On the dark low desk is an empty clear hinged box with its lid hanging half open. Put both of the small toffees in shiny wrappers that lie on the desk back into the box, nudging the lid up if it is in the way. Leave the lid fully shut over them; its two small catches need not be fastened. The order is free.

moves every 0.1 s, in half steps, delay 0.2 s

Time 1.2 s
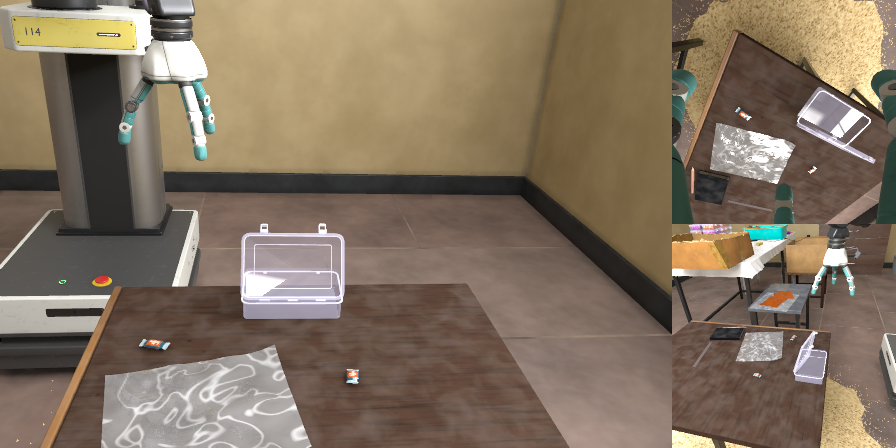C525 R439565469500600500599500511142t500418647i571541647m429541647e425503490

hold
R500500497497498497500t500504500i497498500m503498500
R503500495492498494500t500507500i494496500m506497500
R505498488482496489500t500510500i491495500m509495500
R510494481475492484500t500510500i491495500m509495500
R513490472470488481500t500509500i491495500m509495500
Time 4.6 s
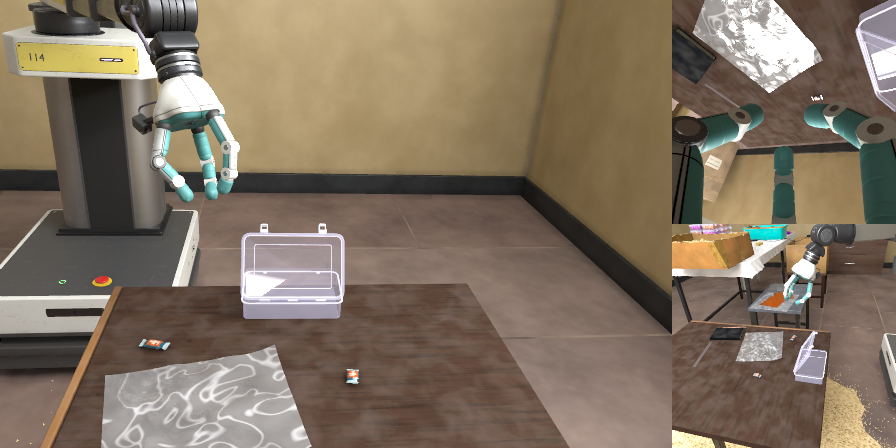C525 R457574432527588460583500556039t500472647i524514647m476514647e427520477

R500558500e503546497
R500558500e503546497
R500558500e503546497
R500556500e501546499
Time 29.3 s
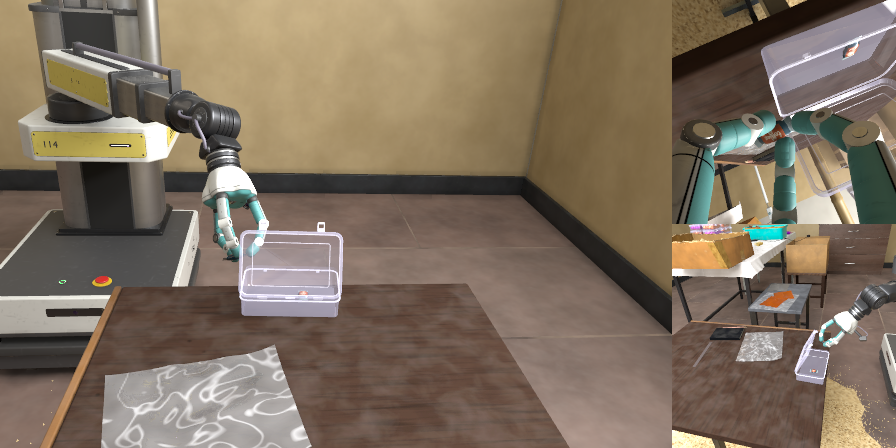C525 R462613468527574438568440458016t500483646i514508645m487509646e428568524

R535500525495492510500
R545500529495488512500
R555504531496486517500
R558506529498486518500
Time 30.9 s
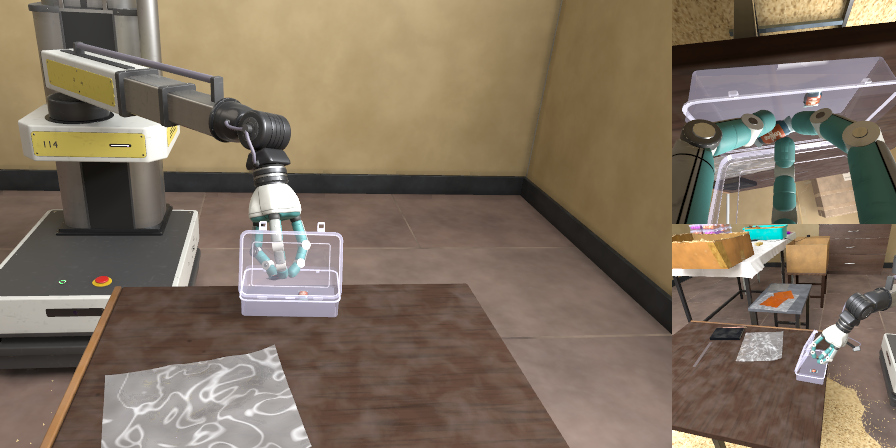C525 R481623465516589456587466463016t500483646i513508645m486508645e453568507

R500516494521500508500
R499512496517500507500t500504498i497498498m505496497
Rt500502499i499499499m502499499
Rt500499500i501500500m499500500
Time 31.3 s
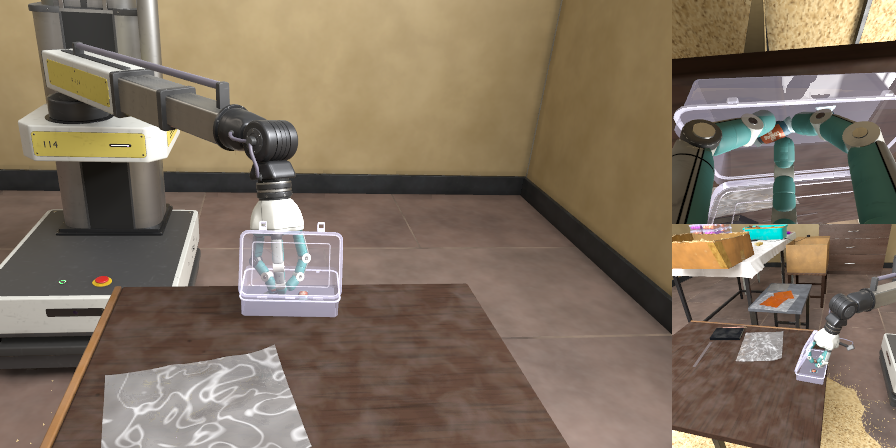C525 R480627464510596472588479458016t500483646i513509645m486508645e457568498

hold
Rt500498500i501500500m499500500
Ri501501500
Rt500497501i501501500m499500500
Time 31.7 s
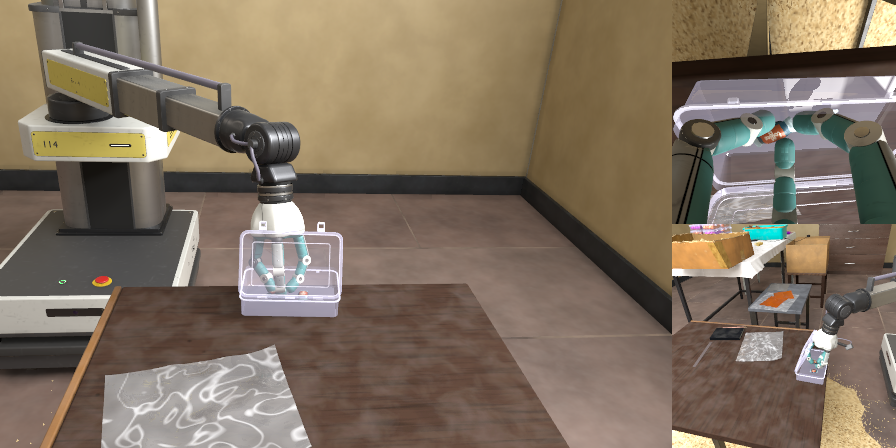C525 R480627463509596475589481458019t500482646i514509645m485509646e457568497

Rt500497501i501501500
hold
Rt500497501
hold
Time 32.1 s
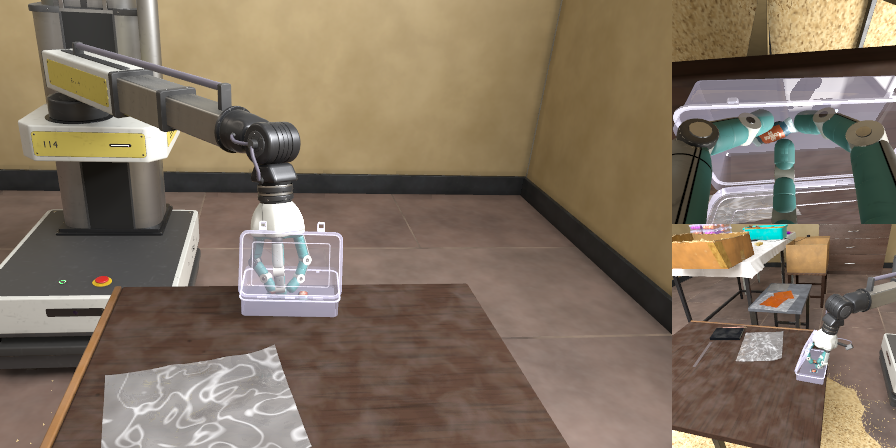C525 R480627463509596475589481458021t500482646i515510645m484510646e457568497

Rt500496501
hold
Rt500496501
Rt500496501
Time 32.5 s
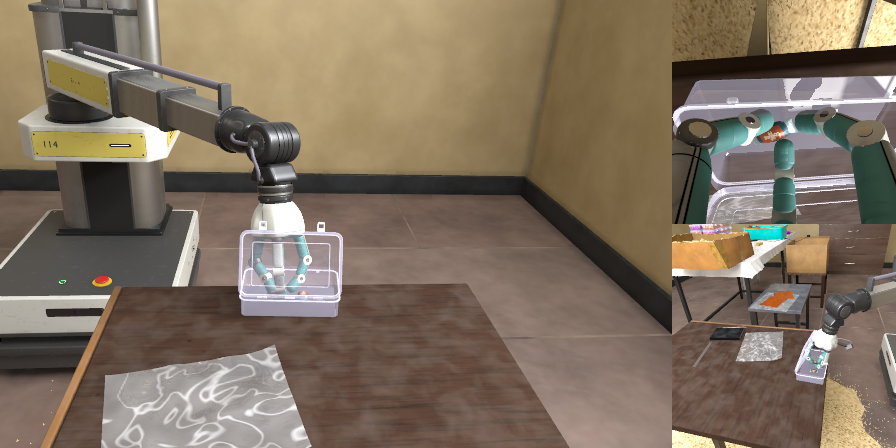C525 R480627463509596475589481458022t500481645i515510645m484510646e457568497

hold
hold
hold
R499498501496500498500
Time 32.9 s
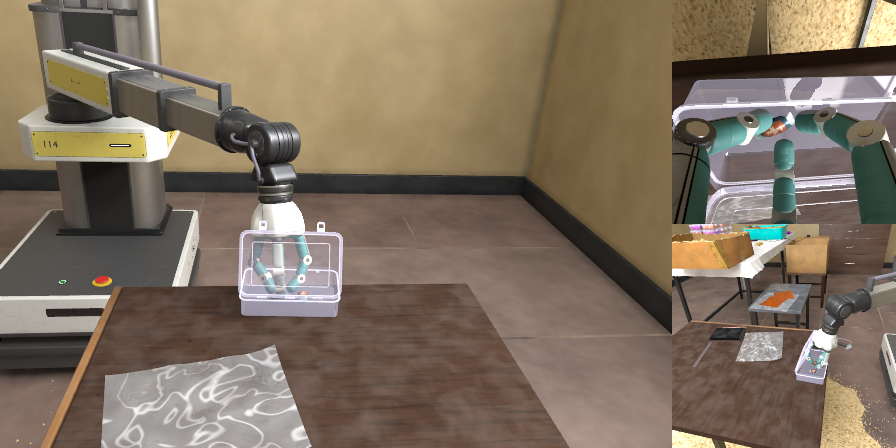C525 R480627463509596475589481458022t500480645i515510645m484510646e457568497

R500494503490502495500t500496502
R501486504481502493500
R501480504475502490500
R501474507470500487500t500501500m499500500
